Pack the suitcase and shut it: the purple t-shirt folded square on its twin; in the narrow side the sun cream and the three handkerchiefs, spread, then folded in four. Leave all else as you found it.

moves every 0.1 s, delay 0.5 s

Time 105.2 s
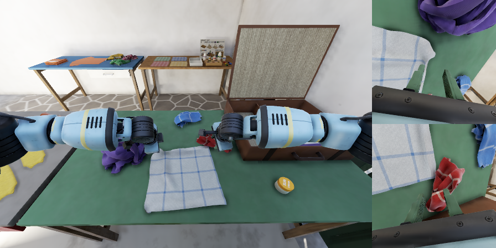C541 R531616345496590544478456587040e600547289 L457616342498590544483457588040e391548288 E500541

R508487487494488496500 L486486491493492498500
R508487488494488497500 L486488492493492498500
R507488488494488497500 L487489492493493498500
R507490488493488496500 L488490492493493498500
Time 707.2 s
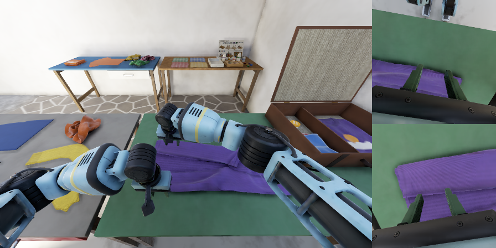C541 R478624349500598520600501493048e543564296 L470625290507600500400507507048e392586277 E500541

B507508500
B507508500
B507508500
B507508500
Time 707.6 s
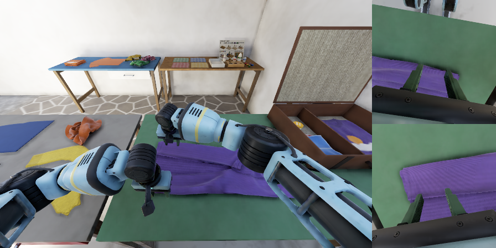C541 R478624349500598520600501493048e543564297 L470625291507600500400507507048e392586278 E500541

B506508500
B506507500
B506507500
B506507500
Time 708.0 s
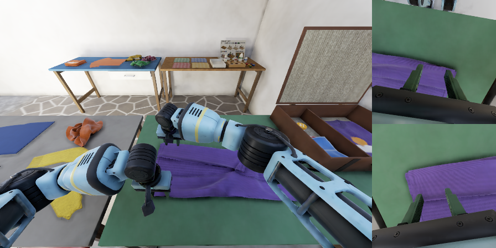C541 R478624349500598520600501493048e543564297 L470625291507600500400507507048e392586278 E500541

B506506500
B505505500
B504505500
B504505500
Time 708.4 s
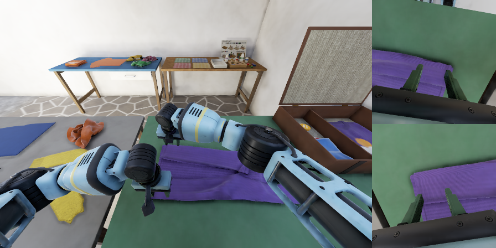C541 R478624349500598520600501493048e543564296 L470625291507600500400507507048e393586278 E500541

B504504500
B503503500
B502503500
hold
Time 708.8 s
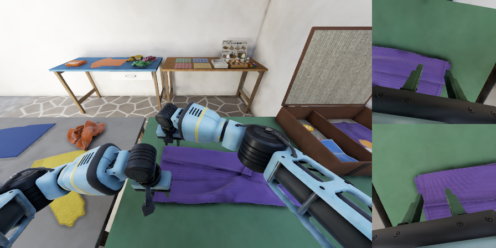C541 R478624349500598520600501493048e543564296 L470625290507600500400507507048e392586277 E500541

B501501500
hold
hold
hold
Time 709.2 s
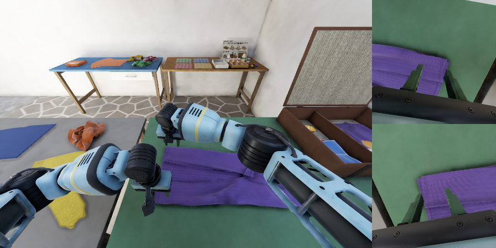C541 R478624349500598520600501493048e543564296 L470625290507600500400507507048e392586277 E500541

hold
hold
hold
hold
